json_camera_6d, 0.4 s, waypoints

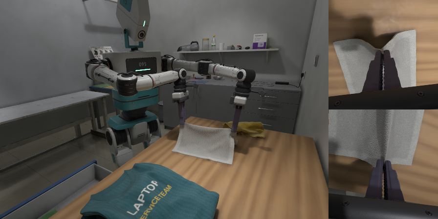R 101 69 981, 8 98 18, -44 20 -88, 4. L 341 96 871, -10 96 27, -43 20 -88, 4. Base. Camera 1299, -3 -95 -31
{"right": {"position": [0.101, 0.069, 0.981], "rotation": [0.895, 0.003, -0.446, -0.438, 0.196, -0.877], "gripper": 0.004}, "left": {"position": [0.341, 0.096, 0.871], "rotation": [0.897, 0.203, -0.393, -0.431, 0.201, -0.880], "gripper": 0.004}, "base": [0.000, 0.000, 0.000]}

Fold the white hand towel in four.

{"right": {"position": [0.092, 0.017, 0.951], "rotation": [0.912, -0.042, -0.407, -0.400, 0.126, -0.908], "gripper": 0.000}, "left": {"position": [0.334, 0.043, 0.846], "rotation": [0.914, 0.216, -0.343, -0.375, 0.132, -0.918], "gripper": 0.000}, "base": [0.000, 0.000, 0.000]}
